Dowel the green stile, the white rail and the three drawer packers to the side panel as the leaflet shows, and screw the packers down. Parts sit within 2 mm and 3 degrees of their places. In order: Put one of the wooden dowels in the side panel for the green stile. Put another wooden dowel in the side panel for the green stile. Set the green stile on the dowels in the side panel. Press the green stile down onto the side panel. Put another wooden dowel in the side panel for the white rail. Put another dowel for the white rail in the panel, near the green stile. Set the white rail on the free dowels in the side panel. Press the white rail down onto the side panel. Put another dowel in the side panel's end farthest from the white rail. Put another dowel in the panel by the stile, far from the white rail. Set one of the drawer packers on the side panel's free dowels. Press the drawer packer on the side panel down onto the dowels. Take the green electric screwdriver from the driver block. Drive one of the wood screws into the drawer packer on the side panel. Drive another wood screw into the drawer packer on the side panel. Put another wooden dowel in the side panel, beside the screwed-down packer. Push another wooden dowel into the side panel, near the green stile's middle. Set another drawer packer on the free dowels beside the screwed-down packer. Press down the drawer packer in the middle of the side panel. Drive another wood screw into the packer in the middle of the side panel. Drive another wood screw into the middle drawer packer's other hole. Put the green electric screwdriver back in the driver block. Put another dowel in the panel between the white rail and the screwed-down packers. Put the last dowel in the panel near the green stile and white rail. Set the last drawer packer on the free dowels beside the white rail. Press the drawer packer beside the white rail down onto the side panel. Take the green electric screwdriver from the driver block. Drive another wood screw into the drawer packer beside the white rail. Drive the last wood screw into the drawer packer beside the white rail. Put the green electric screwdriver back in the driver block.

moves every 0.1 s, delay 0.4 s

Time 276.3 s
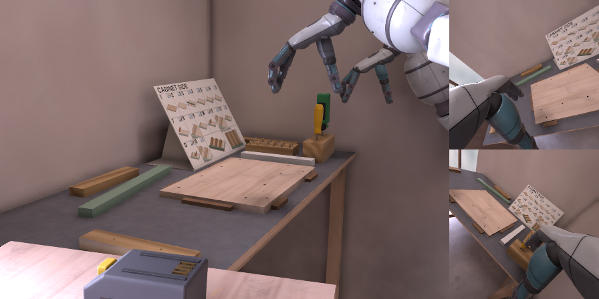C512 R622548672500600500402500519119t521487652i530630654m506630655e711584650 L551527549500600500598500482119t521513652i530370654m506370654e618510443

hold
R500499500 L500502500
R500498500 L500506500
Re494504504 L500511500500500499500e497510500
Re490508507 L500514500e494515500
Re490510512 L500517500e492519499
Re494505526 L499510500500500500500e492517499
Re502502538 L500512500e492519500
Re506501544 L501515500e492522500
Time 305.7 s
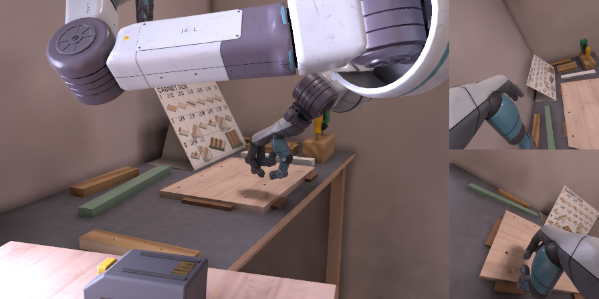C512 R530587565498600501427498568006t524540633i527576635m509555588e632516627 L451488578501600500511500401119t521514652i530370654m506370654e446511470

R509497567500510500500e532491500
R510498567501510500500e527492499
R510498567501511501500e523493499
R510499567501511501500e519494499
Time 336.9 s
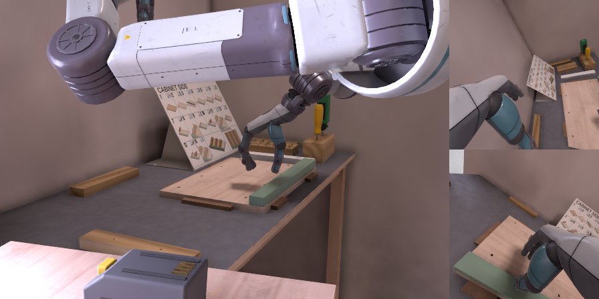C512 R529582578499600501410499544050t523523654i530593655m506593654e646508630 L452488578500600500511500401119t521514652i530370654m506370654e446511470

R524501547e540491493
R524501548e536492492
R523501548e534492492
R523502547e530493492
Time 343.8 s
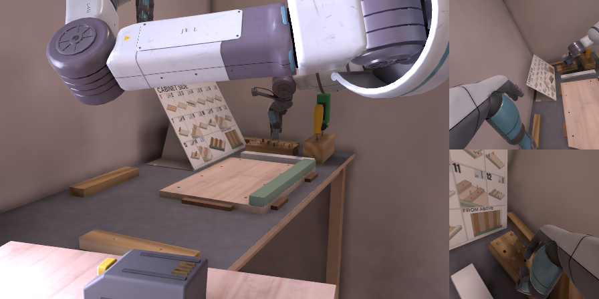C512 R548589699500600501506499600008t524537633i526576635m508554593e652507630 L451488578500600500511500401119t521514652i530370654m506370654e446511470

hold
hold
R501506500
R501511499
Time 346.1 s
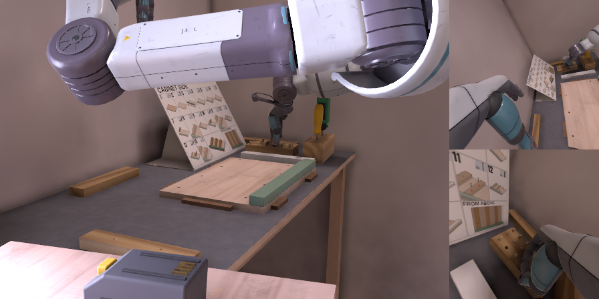C512 R548594699500600501506499600000t524546634i527568636m508554593e651509630 L451488578500600500511500401119t521514652i530370654m506370654e446511470

Rm500500496
hold
R500500500m500500496
R500498500
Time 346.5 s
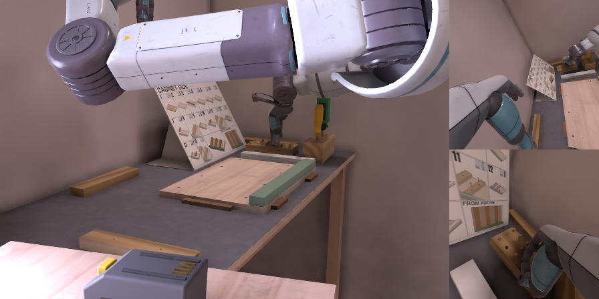C512 R548594699500600501506499600000t524546633i528568635m509555588e651509630 L451488578500600500511500401119t521514652i530370654m506370654e446511470

R500494500
R500490500
R500487500
R500484500e501490501
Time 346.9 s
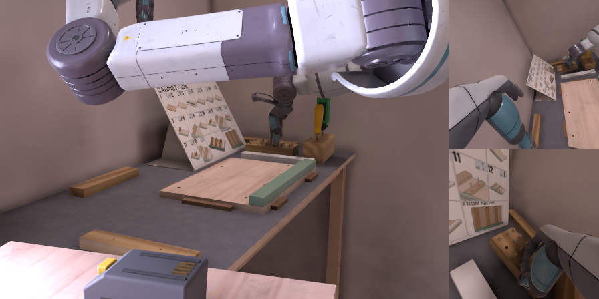C512 R548594699500600501506499600000t524546633i527568635m509555583e651509630 L451488578500600500511500401119t521514652i530370654m506370654e446511470

R499479499
R496475496500498500500
R491476489500495499500
R478485475500487500500e500492501
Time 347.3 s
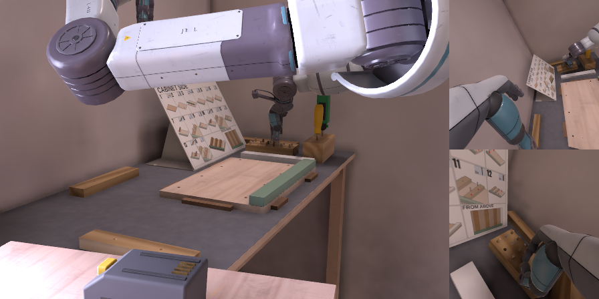C512 R548590699500600501506499600000t524546633i527568635m509555581e652508630 L451488578500600500511500401119t521514652i530370654m506370654e446511470

R464496461499479500500e496496501
R458505453499475500500e491500501
R456505452500474500500e490502500
R457503452500474500500e488501500
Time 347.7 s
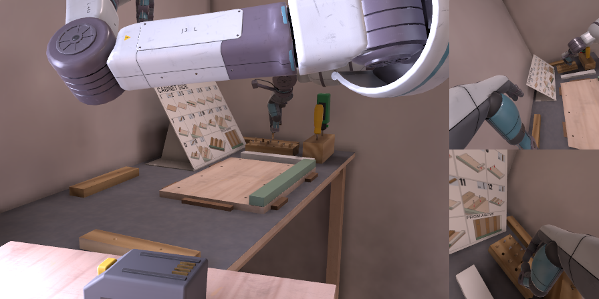C512 R547581697500600501503499600000t524546633i527568635m509555581e653503630 L451488578501600500511500401119t521514652i530370654m506370654e446511470

R459506453499476500500e486503499
R469512465499482501500e487506499
R480516478499488501500
R491518490499494501500
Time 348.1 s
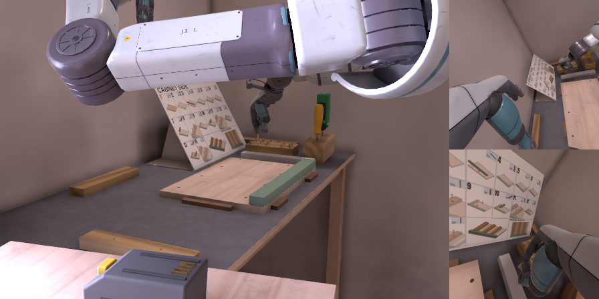C512 R531581679500600501470499596000t524546633i527568635m509555581e650502630 L451488578501600500511500401119t521514652i530370654m506370654e446511470

R496513497
hold
R501503499
hold
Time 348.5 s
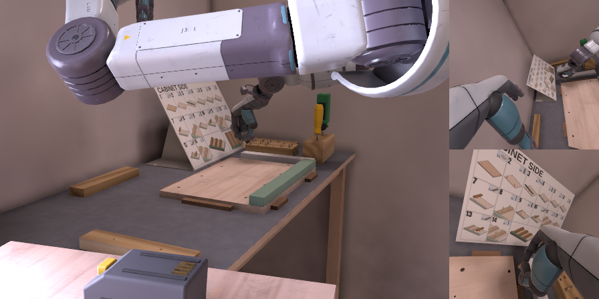C512 R517585664500600501446499584000t524546633i527568635m509555581e645504630 L451488578500600500511500401119t521514652i530370654m506370654e446511470

hold
R499505500
R499511500500499500500
R499513500
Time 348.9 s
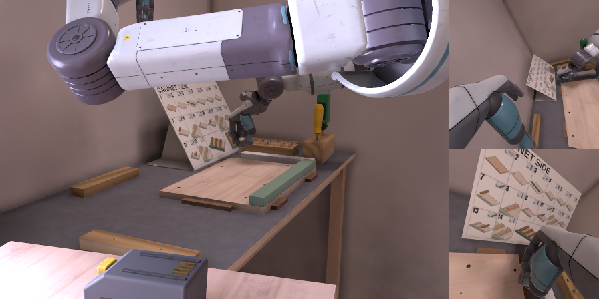C512 R516588663500600501445499583000t524546633i527568635m509555581e644506630 L451488578500600500511500401119t521514652i530370654m506370654e446511470

R500511500
R500508500501500500500
R500506500
R500503500
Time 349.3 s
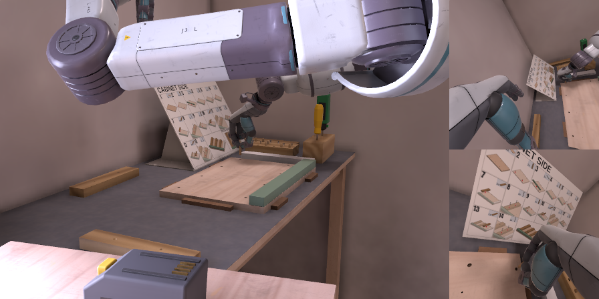C512 R516590663500600500444499583000t524546633i527568635m509555581e644508630 L451488578500600500511500401119t521514652i530370654m506370654e446511470

R500502500
hold
hold
R500504501t501506498i501495498
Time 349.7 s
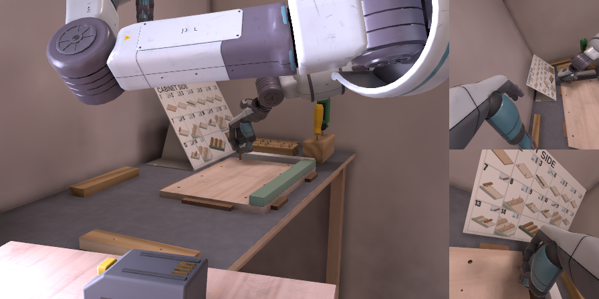C512 R516594663500600501444499583000t524546633i527568635m509555581e644510629 L451488578500600500511500401119t521514652i530370654m506370654e446511470

R500507501t501512494i502489494m500500501e497500500
R500511501t503519490i504483490
R500513501t503521488i504482488m500501499
R500515501m500501498
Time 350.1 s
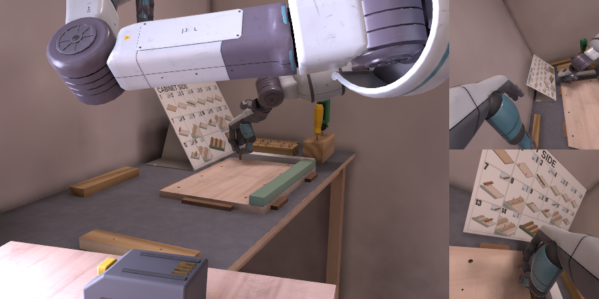C512 R516594663500600501444499583000t524546633i527567635m509555581e644510629 L451488578500600500511500401119t521514652i530370654m506370654e446511470

R500516501m500501498
Rm500500498
hold
hold
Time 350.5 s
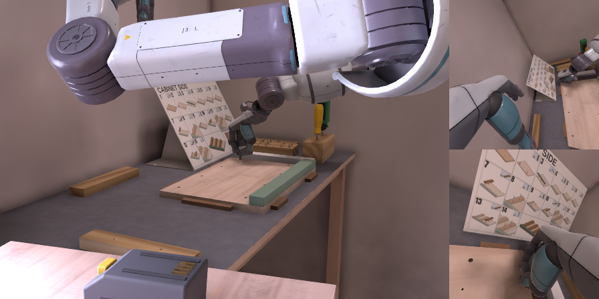C512 R516596663499600502444498583000t524546633i528567635m509555582e643510629 L452488577500600500511500401119t521514652i530370654m506370654e446511470

hold
R500510500t502516492i503486492
R500507500t501506498i501495498
R500504500t500499500i500500501
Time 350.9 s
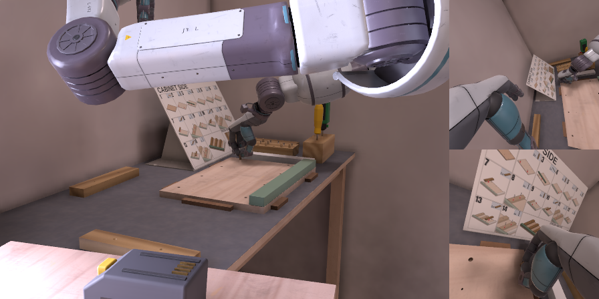C512 R516597663499600502444498583000t524546633i528567634m509556579e643511629 L452488577500600500511500401119t521514652i530370654m506370654e446511470

R500502500i500501500
R500499500t500498500
R500495500i500502500
R500491500t500497500i499504500
R500487500t500495500i499508500m500499504e499490502
R501480502t500496500m500500507
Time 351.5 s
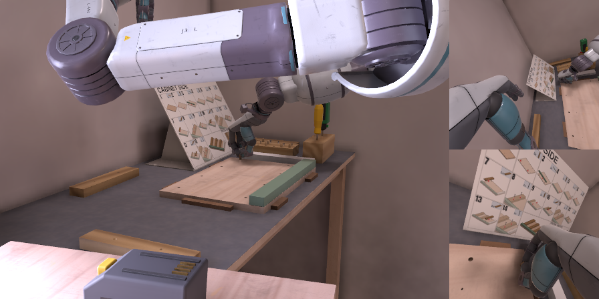C512 R516597663499600501444499583000t524545633i528567635m509556579e643511629 L451488578500600500511500401119t521514652i530370654m506370654e446511470

R504476507t500499500m500500507
R515479525499498500500m500500508
R528488543499496500500i500501501m500500507e522491501
R535493553499495500500m500500505e525492500
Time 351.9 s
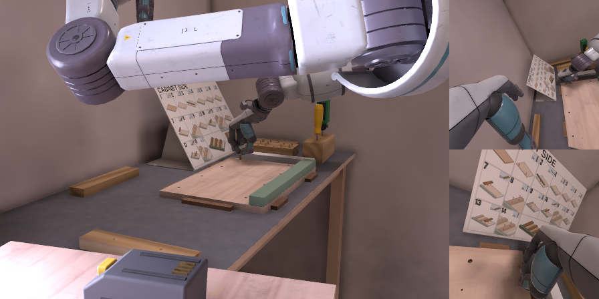C512 R516594663499600501444499583002t524541633i527572635m509555580e644509629 L451488578500600500511500401119t521514652i530370654m506370654e446511470

R536494555500495500500m500500503e522494500
R534495555500495500500e517497500
R532497552500495500500e515500499
R525503540500496501500e509503499
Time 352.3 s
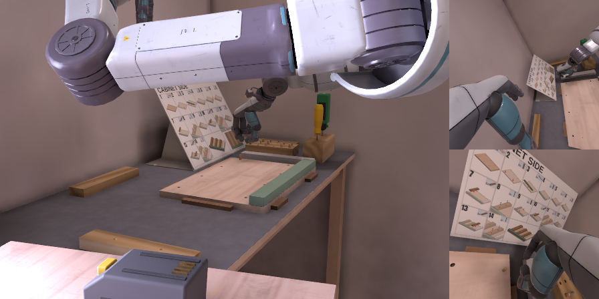C512 R522586672500600501442499581005t524540633i527576635m509555590e649505630 L451488578501600500511500401119t521514652i530370654m506370654e446511470

R517512526
R508516512501499500500
R502512504
R500507500
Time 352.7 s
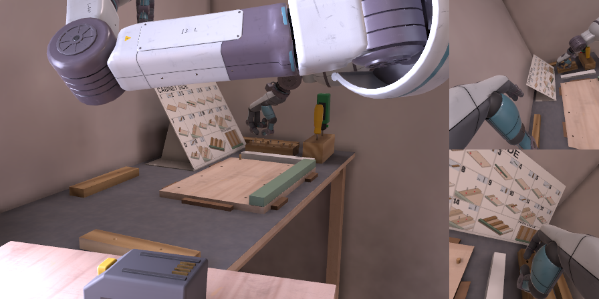C512 R536583695500600501436500576005t524540633i527577636m509555593e657503630 L451488578500600500511500401119t521514652i530370654m506370654e446511470

R500503500500500500500
hold
hold
R500506500
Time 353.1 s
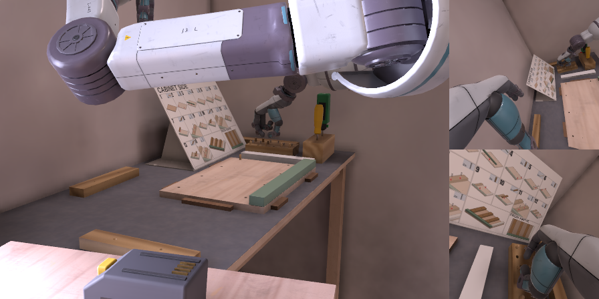C512 R541588702500600501434499575005t524540633i527577636m509555593e657506630 L451488578500600500511500401119t521514652i530370654m506370654e446511470

R500511500
R500513500
R500510501
hold
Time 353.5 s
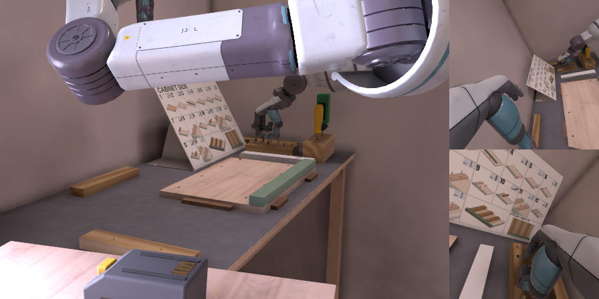C512 R541589702500600501434499575005t524540633i527577636m509555593e657506630 L451488578500600500511500401119t521514652i530370654m506370654e446511470

hold
R500500500
hold
hold
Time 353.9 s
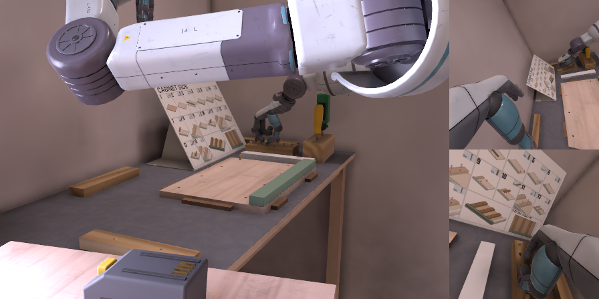C512 R541593702500600501434499575005t524540633i527577636m509555593e656508629 L451488578500600500511500401119t521514652i530370654m506370654e446511470

hold
R499501500t500503500i500496500
Rt500505500i500495500
Ri500495500
Rt501503500i501495500
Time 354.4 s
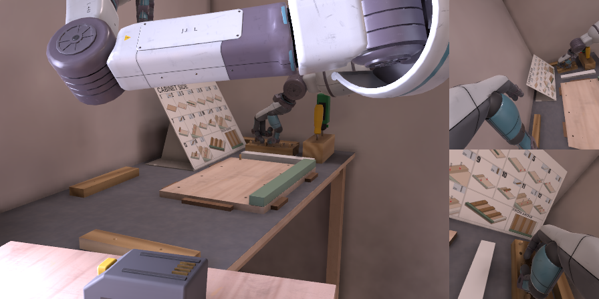C512 R541594702500600501434499575005t524540633i527577636m509555593e656509629 L451488578500600500511500401119t521514652i530370654m506370654e446511470

Rt501503500i501495500
Rt500503500i501495500
Rt500499500i500499500
Rt500501498i500498498m500500499
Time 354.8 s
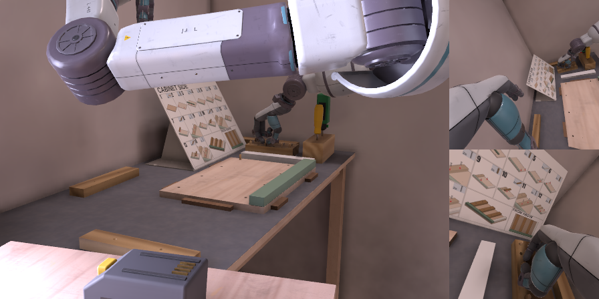C512 R541594702500600501434499575000t524545633i527572636m509555593e656509629 L451488578500600500511500401119t521514652i530370654m506370654e446511470

Rt500503498i500497498m500499496
hold
Rt501503499m500500496
Rm500500496
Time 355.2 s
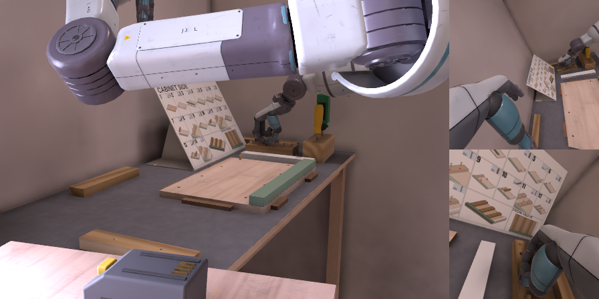C512 R541594702500600501434499575000t524545634i528568636m509555593e656509629 L451488578500600500511500401119t521514652i530370654m506370654e446511470

Ri501497499m500500496
Rm500500496
hold
R500498500m500500497
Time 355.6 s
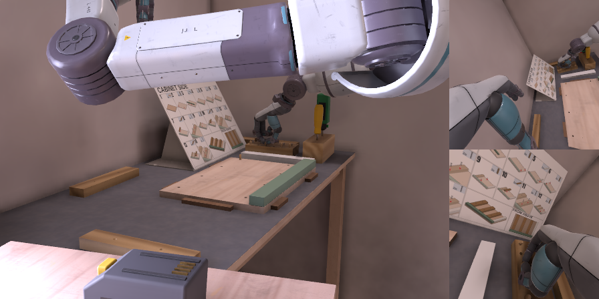C512 R541594702500600501434499575000t524546633i527567635m509554588e656509629 L451488578500600500511500401119t521514652i530370654m506370654e446511470

R500495500
R499491500t501504499m500501498
R500488500
R500484500
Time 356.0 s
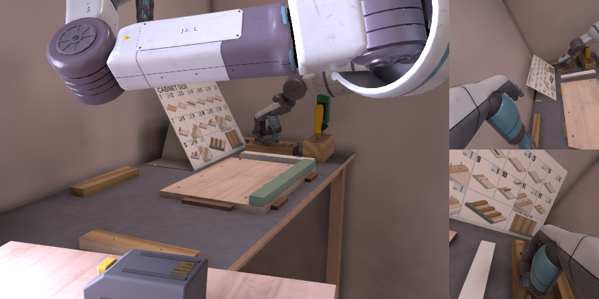C512 R541594702500600501434499575000t524546633i528567635m509554584e656509629 L451488578500600500511500401119t521514652i530370654m506370654e446511470

R501480499t500503499e504488501
R501475495500501500500t500502499i500498499m500500502e507485501
R502474489500504500500e511485500
R507484470500510500500m500499503e519489499
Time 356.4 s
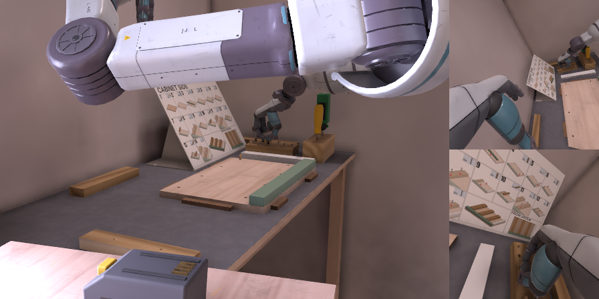C512 R541590702500600501434499575000t524546633i528567636m509555581e656508629 L451488578500600500511500401119t521514652i530370654m506370654e446511470

R513495451499516500500e526493498
R516503439499519499500e525498497
R516503438500520499500e519500497
R514502438500520499500t500503498i500497498e514501497
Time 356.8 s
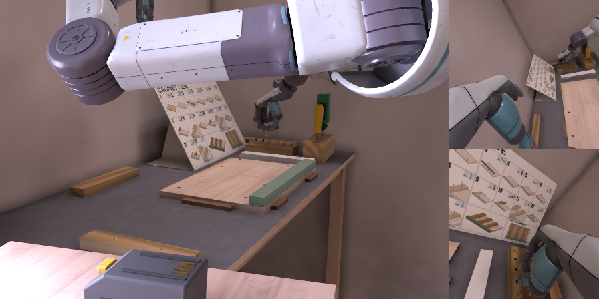C512 R541580699499600501437499578000t524546633i528567636m509555583e660502630 L451488578501600500511500401119t521514652i530370654m506370654e446511470

R514505438499520499500t501504498m500501499e507503499
R514505438499520499500i501496498m500501498e501504500
R515506440499519499500m500501498e496507500
R511509453499515499500m500500498e492506501
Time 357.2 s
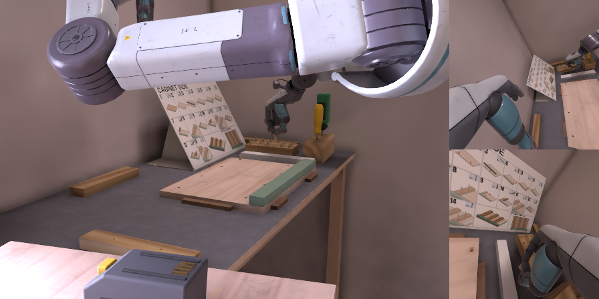C512 R548580675499600502460498592000t524546633i528567636m509554584e670501629 L452488578500600500511500401119t521514652i530370654m506370654e446511470

R507516469499510498500e490509501
R503518484499505498500e491509501
R501514494i500497499
R501509499t500503499i500498499m500500501
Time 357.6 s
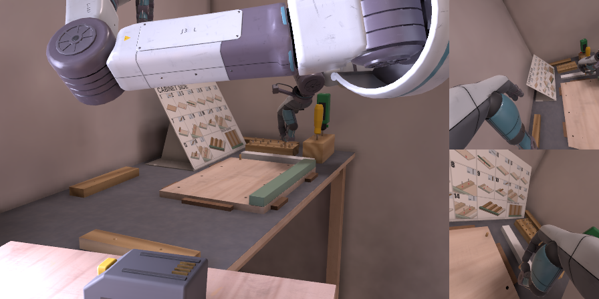C512 R554582650498600502486498599000t524546633i528567636m509555582e672503628 L451488578501600500511500401119t521514652i530370654m506370654e446511470

R500503500m500500502
hold
Rm500500502
hold
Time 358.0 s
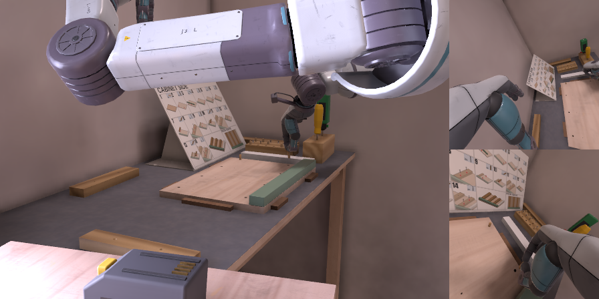C512 R555588644499600501493499600000t524546633i528567636m509555582e670506628 L451489578501600500511500401119t521514652i530370654m506370654e446511470

R499505500
R499510500
R500512499
R500511499500501500500
R500508500
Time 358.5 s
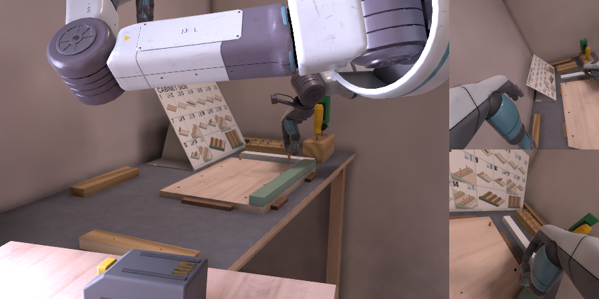C512 R555588644499600501493499600000t524546633i527567636m509555584e670506628 L451488578500600500511500401119t521514652i530370654m506370654e446511470

R500506500
R500503501
R500503500
hold
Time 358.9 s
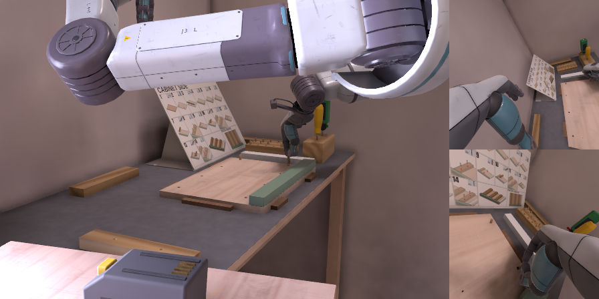C512 R555593644500600501493499600000t524546633i527567636m509555584e669509628 L451488578500600500511500401119t521514652i530370654m506370654e446511470

Rt501503499
Ri500497499
Rm500500499
Rt501504498m500500498
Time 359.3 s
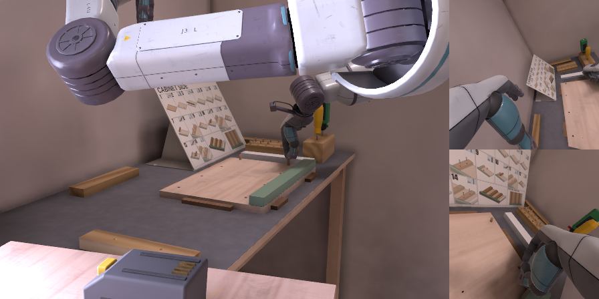C512 R555594644499600501494499600000t524546633i528567636m509555584e668510628 L451488578500600500511500401119t521514652i530370654m506370654e446511470

R501499500
R501496500m500500498
R500496500
R498497500t500503499i500498499m500500501
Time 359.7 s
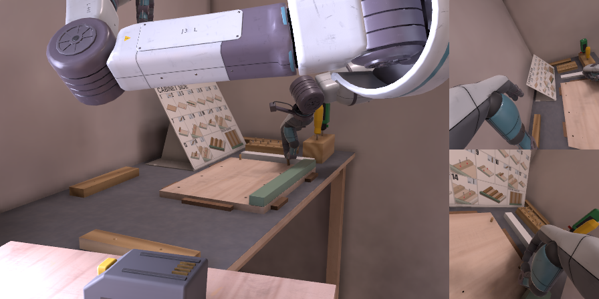C512 R554594644499600501494499600000t524546633i527567636m509555584e668510628 L451488578500600500511500401119t521514652i530370654m506370654e446511470

R498500500
R499502500m500500502
R500504500t501502499m500500502
R501504500e499498500
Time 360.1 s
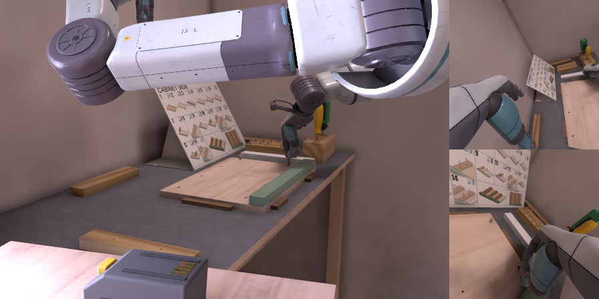C512 R555593644499600501494499600000t524546633i527567636m509555582e669509628 L451488578500600500511500401119t521514652i530370654m506370654e446511470

R501503500
hold
hold
hold
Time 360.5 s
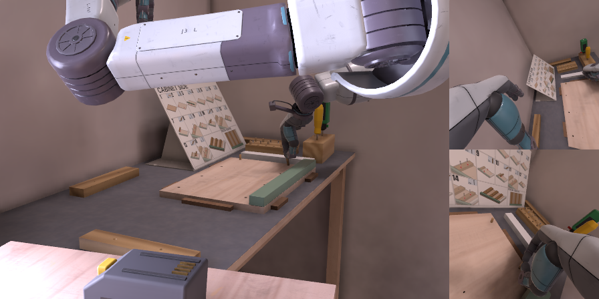C512 R554594644500600501494499600000t524546633i527567636m509555584e668510628 L451488578500600500511500401119t521514652i530370654m506370654e446511470

hold
R500501500t500505498i501496498m500500501
R500504500t501508496i502493496m500500499
R500506500t501510495i502491495m500500497
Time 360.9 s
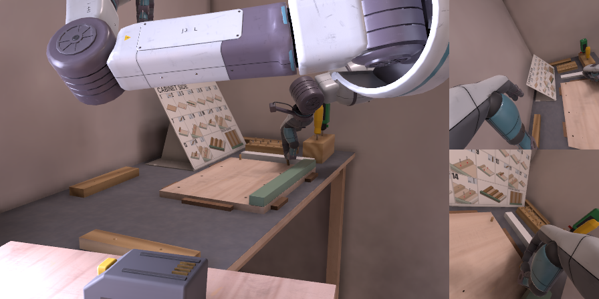C512 R554594644500600501494499600000t525546633i527567636m509555585e668509628 L451488578500600500511500401119t521514652i530370654m506370654e446511470

Rm500500496
Ri501490495m500500496
Rt502512494i502488493m500501497
Rt502510495i502490495
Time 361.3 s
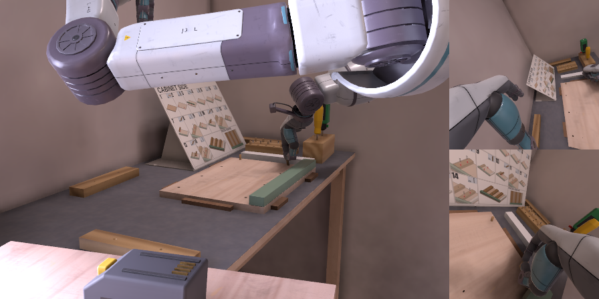C512 R554595644499600501494499600000t525547633i528568636m509555584e668509628 L451488578500600500511500401119t521514652i530370654m506370654e446511470

R500502500
R499506500t502512494i502488493
R499511500t502514493i502487492
R499513500t502516491i501485490
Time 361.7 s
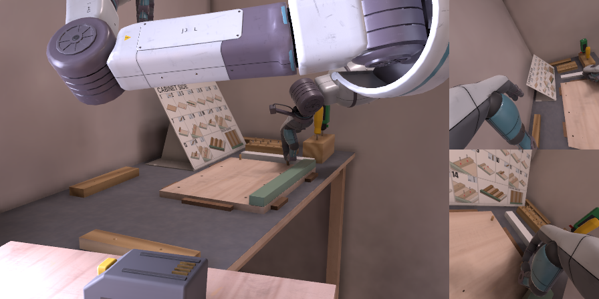C512 R554596644499600501494499600000t524547633i528567636m509556579e668510628 L451488578500600500511500401119t521514652i530370654m506370654e446511470

R500514501t503518490i498483489
Rt505519489i498482488
R501509501t506520489i502480487
Ri503480487
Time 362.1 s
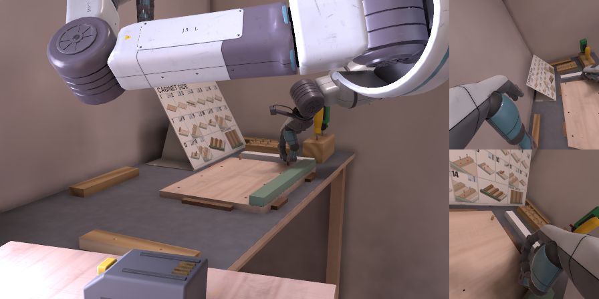C512 R554597644499600501494499600000t523547633i534567636m509556579e668510628 L452488577500600500511500401119t521514652i530370654m506370654e446511470

hold
R501508501499500499500t505516493i502484491
R501506501t502506498i501494497
R501504501t500499500i501500500
R501501501i500501500
R501498501t500499500
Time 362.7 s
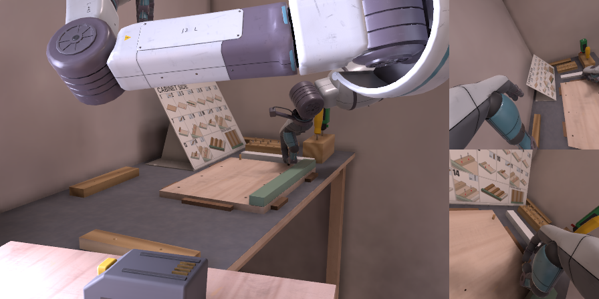C512 R554598644499600501493499600000t520546632i528568636m509556579e667511628 L451488577500600500511500401119t521514652i530370654m506370654e446511470

R501496501t500499500i499502500
R500494500t500497500i499503500
R500491500t502492501i499508500m500499504e500493501
R500488500t503494501m500500507e500491501
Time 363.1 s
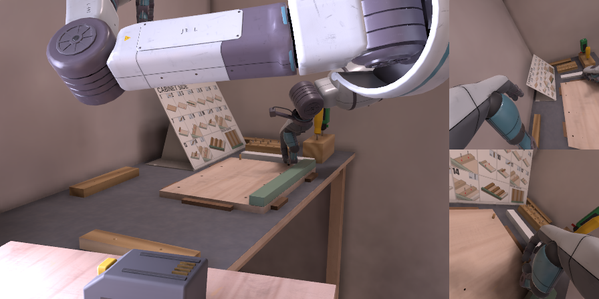C512 R554598644499600500493500600000t520545632i529568636m509556579e667511628 L451488578500600500511500401119t521514652i530370654m506370654e446511470

R500482500t503498500i499505499m500500507e502490501
R500473500t502501500m500500507e504488501
R503460501i499500500m500499506e509480501
R509449502500499500500m500499505e515476499
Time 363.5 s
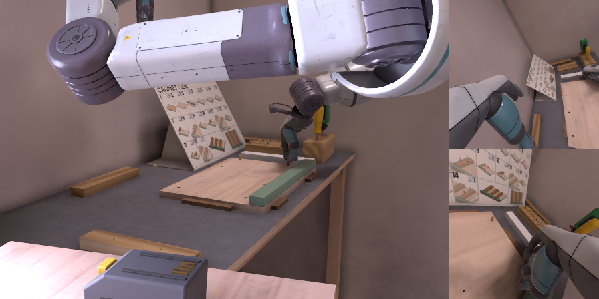C512 R554595644499600501493499600005t521539633i528574636m509555581e668510628 L451488578500600500511500401119t521514652i530370654m506370654e446511470

R521449504500498500500t500501500e529476495
R535456506499497499500e542479491
R546466509499496499500e552483486
R552474510499496500500e557489481
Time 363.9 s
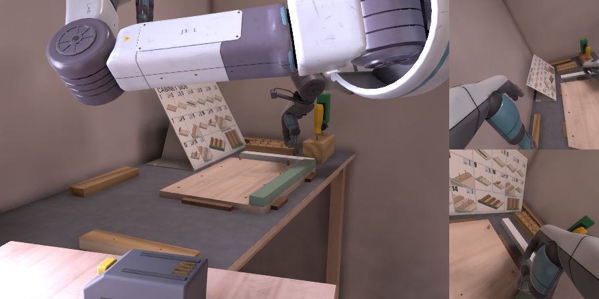C512 R555582644499600501493499600006t524539633i526577635m509555591e670504628 L451488578501600500511500401119t521514652i530370654m506370654e446511470

R554477511499496500500e560491476
R554478511499496500500m500500501e560493472
R553476511500496500500
R552479510499496499500
